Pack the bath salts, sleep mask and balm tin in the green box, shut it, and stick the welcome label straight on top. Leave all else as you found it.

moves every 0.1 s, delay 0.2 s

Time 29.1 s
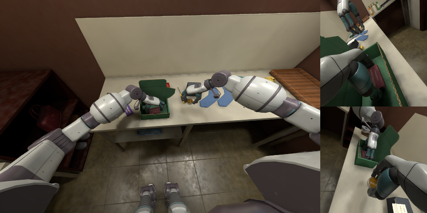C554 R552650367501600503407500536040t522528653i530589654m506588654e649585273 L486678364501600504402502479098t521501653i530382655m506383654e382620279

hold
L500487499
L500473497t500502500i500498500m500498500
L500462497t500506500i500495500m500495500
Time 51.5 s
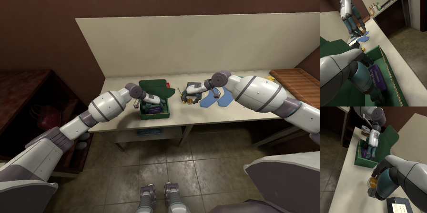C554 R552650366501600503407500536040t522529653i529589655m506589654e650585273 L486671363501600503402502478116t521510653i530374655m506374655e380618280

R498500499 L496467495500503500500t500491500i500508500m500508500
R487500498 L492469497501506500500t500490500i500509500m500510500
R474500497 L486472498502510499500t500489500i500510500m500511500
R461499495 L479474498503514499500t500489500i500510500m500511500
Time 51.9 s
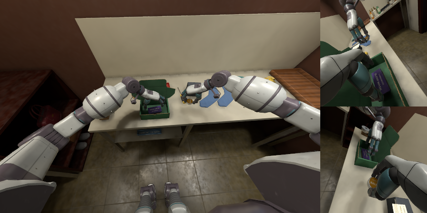C554 R550650366501600503407500536040t522529653i529589655m506589654e649586274 L485657362501600505401502483099t522501653i530383655m506381654e376613282

R452498493 L475475499503516499500t500489500i500511500m500511500
R449497491 L471475499503517499500t500489500i500511500m500511500
R449497491 L469475499503518500500t500499500i500499500m500501500
R449499493 L466475500504518500500t500496500i500501500m500501500e483479500
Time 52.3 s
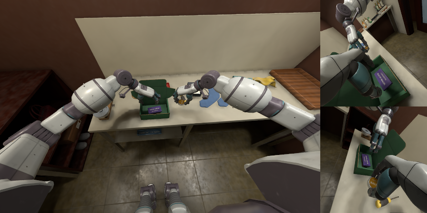C554 R528649363501600503407500536040t522529653i529589655m506589654e641594281 L473645361505599510400504509069t521487653i530397655m506397655e369606282

R449502495 L464474502504517500500t500501500i500501500m500502500
R449506498 L461475504503516501500t500496500m500505500
R449509501 L462476507503516501500t500496500i500504500m500505500
R452512503e464517521 L462478512504517501500t500499500i500500499m500501500
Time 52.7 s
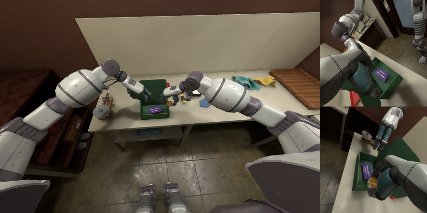C554 R509650362501600503407500536040t522529653i529589655m506589654e627603291 L459635362507599515405502531068t522486653i530397655m506398655e362597282

R458513505 L463480518505517501500t500495500i500504500m500501500
R468516505 L466483522504517502500t499500500i500501500m500501500
R478520503 L470486523504515502500t500499500
R488524502 L477490520503512502500t500495500i500504500m500503500
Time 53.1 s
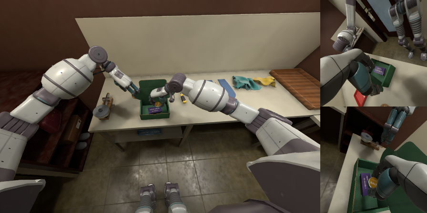C554 R490656363502600503407501536040t522529653i529589655m506589654e613610299 L444626369511598519416499554061t521482653i530401655m506400655e361590285

R495526502 L484493514503508502500t500499500i500501500m500501500
R500525501 L492497507502504501500t500501500
R500521500t501508499i500494499m500497499
R500512499t500503500i500498500m500499500 L500500500500500501500t500502500
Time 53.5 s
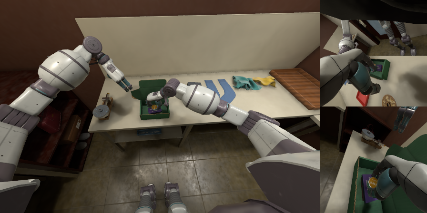C554 R487668364502600503407500536040t522529653i529589655m506589654e608614298 L436622375513597522424496565059t521481653i530402655m506402655e362587288

R500504500t500499500i500501500m500501500
hold
R500501500t500499500i500501500m500501500 L500500501
Ri500502500m500501500
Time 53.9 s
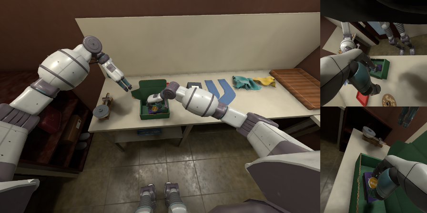C554 R487670364501600503407500536043t521527653i529589655m506589654e608616297 L436622376512597522424495565060t521483653i530402655m506402655e362587289

Rt500497500i500504500m500503500
Rt500493500i500509500m500507500 L500500500
Rt500492500i500511500m500508500
Ri501510500
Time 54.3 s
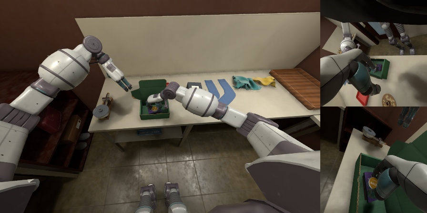C554 R487670364501600503407500536048t521524653i529592655m506593654e608616297 L436622376512597522424495565060t521483653i530402655m506402655e362587289

Ri501507500
hold
hold
Ri500501500
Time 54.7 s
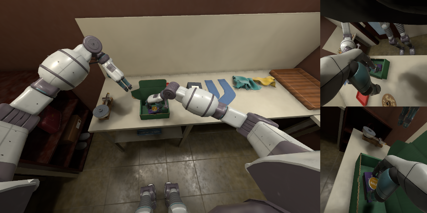C554 R487670364501600503407500536062t521518653i530602655m506598655e608616297 L436622376512597522424495565060t521483653i530402655m506402655e362587289

Ri500499500
Ri500498500
Ri500497500
R500498500i500497500 L501500500
R501487498i500497500 L508500500
R501475497500499500500i500498500 L516500501
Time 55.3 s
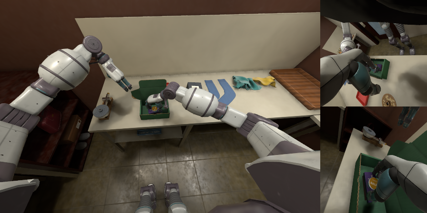C554 R487670364501600503407500536061t521518653i530600655m506598655e608616297 L437622376512597522424495565060t521483653i530402655m506402655e362587289

R503470497500497500500 L522500502
R506473498500494500500 L524500502e509501510
R510477500501490501500 L520501501e508500508
R513480503502486502500 L514500501
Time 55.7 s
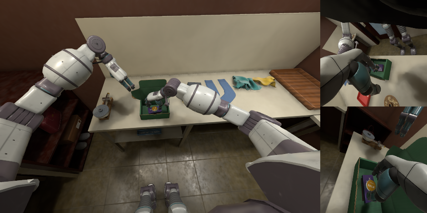C554 R488660363501600504405500533061t521518653i530599655m506599655e611611299 L444622376512597522424495565060t521483653i530402655m506402655e366588293

R516483504502483502500 L507500500
R518485505502481502500
R519483506502481501500
R521478507503481501500
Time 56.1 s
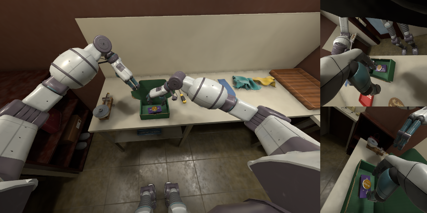C554 R494652364498600507401497511060t521518653i530598655m506599655e616605301 L449623377512597522424495565060t521483653i530402655m506402655e367588294

R524474507503481501500
R526470507503481501500
R527466509503481500500
R527466510503481500500
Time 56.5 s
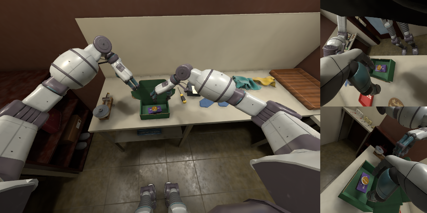C554 R503642367494599511402496483060t521518653i530598655m506599655e621597302 L449623377512597522424495565060t521483653i530402655m506402655e368588294

R525471513503481500500 L500500500
R521477514504481499500
R517484517504481499500e494485515
R515488519504481499500
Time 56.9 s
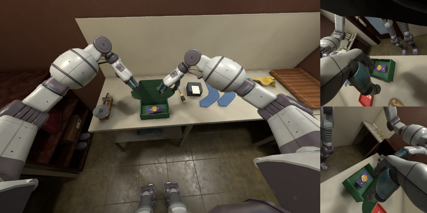C554 R515627372489598515412498452060t521518653i530598655m506599655e622590306 L449623377512597522424495565060t521483653i530402655m506402655e367588294

R513493520504482499500
R510495519504483499500
R507497515504487499500
R506498510503491498500
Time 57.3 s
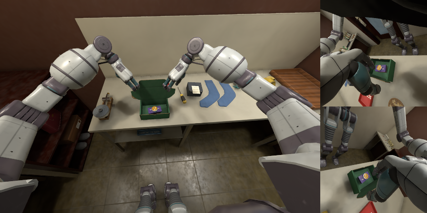C554 R520623379485597518426501432060t521518653i530598655m506599655e618586312 L449622376512597522424495565060t521483653i530402655m506402655e367588294

R503500505
hold
R500500500500500500500
hold
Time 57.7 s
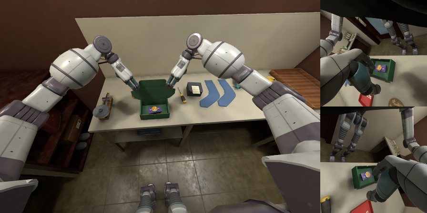C554 R522623383485597519434504425060t521518653i530598655m506599655e616585314 L449622376512597522424495565060t521483653i530402655m506402655e368588294

R500502500 L501502500
R496511499 L505510501
R491520499 L509520501
R489525499500501500500 L511525501
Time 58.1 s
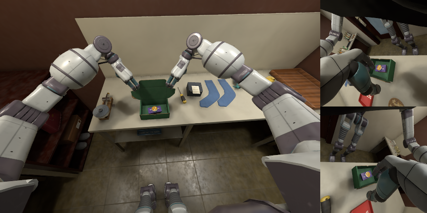C554 R521624383484597519435504424060t521518653i530598655m506599655e615586314 L450624377512597522424495565060t521483653i530402655m506402655e368589294

R490524500t500501500i500499500m500499500 L510524502500499499500t500499500i500501500m500501500
R493520500500503500500t500503500i500498500 L507520501500497499500t500496500i500502500
R495517499500504501500t500501500i500499500 L505517500499496499500t500498500m500502500
R496516498500505501500t500502500i500498500m500499500 L504515499500495499500t500497500i500502500
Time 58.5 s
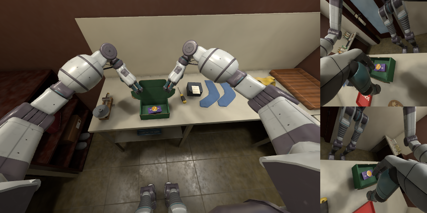C554 R517633383485597519434504425060t521518653i530598655m506598655e612590313 L453633377512597521423496564060t521482653i530402655m506402655e371594293

R497514499499506501500t500507500i500495500m500497500e503505495 L504515499500494499500t500494499i500505499m500503499
R498511500498509502500t500502500i500497500e506504493 L502511500499491498500t500497500i500503500m500503500
R498505501498513503500t500502500m500499500 L501504501498487497500t500497500i500503500m500502500
R499501498498515503500t500508499i500494499m500496499 L501501498498485496500t501491499i500506500m500504500e490503487
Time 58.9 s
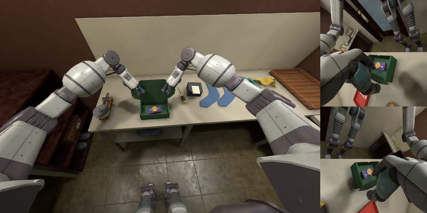C554 R516640382485597519427502431053t522522653i530594655m506596654e614593311 L455640377512597521418497557052t521477653i530406654m506405654e371598291

R500500495498515503500t500502500i500498500m500497500 L501500495499486496500t500499500i500502500m500502500
R500499494498514503500t500502500i500498500m500499500 L500498495499486497500t500498500i500501500m500501500
R500499494498513503500t501505500i500497500m500498500 L501498495498487497500t500503500m500501500
R500499495498512503500t501512498i500492499m500496499 L501499496499488496500t501499500i500502500
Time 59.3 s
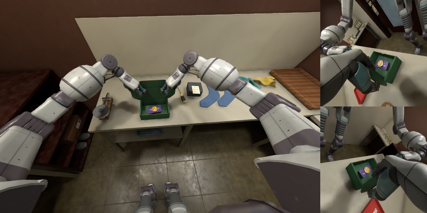C554 R516641382485597519414497449045t521526653i530591654m506593654e618595306 L456641376512597522408503538044t521473653i530410654m506407654e367599285

R499499496499512503500t502514497i500491498m500495498 L502500496499488497500t501495499i500504499m500502499
R498500496499511503500t502510498i500495499m500496499 L502499496499488497500t502489499i500507499m500504499
R498500496498511503500t502508499i500496500m499493500 L502499496499489497500t502483497i500510498m500505499
R498499495499511503500t501505499i500498500m499495500 L502500496499489497500t503481496i500510498m499506498
